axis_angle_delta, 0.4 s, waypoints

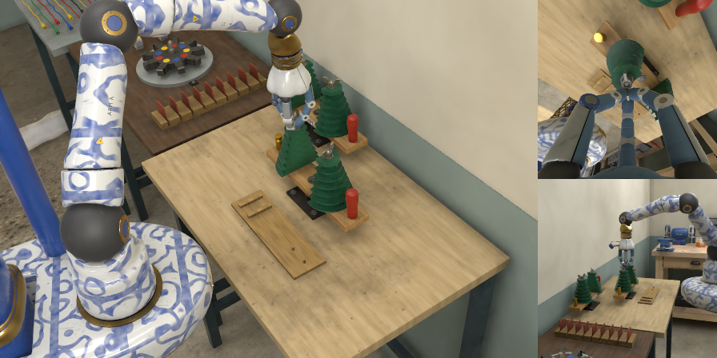R 467 275 196, 1 0 -100, 57 -82 0, 1, tips 0 -8 146, 8 5 146, -6 4 146. Base. Camera 257 -822 1040, 10 74 -67, 97 -21 -10

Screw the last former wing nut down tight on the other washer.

position: -1.0 1.2 0.0; rotation: 0.01 0.00 -1.00 49.7; gripper: 0.0; thumb: 0.0 0.9 -0.5; index: -1.2 -0.8 -0.8; middle: 1.1 -0.8 -0.7
base: 0.0 0.0 0.0
